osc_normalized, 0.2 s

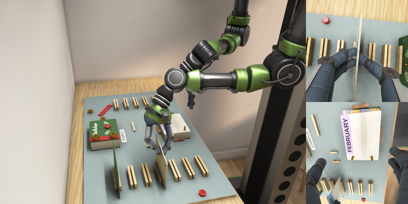R 419 -17 970, 15 0 -99, -99 -1 -15, 120, tips 0 -69 146, 12 68 147, -12 68 147. L 541 217 937, 0 47 -88, 100 0 0, 0, tips 0 8 145, 12 -6 147, -12 -7 146. Base. Camera 726 867 1484, -21 -85 -48, -97 23 1

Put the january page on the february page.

[0.002, 0.005, 0.006, 0.006, -0.006, 0.000, -0.90, 0.000, 0.000, 0.000, 0.000, 0.000, 0.000, 0.000, 0.000, 0.000, -0.002, -0.012, 0.145, 0.000, 0.000, 0.000, 1.00, 0.000, 0.000, 0.000, 0.000, 0.000, 0.000, 0.000, 0.000, 0.000, 0.000, 0.000, 0.000]
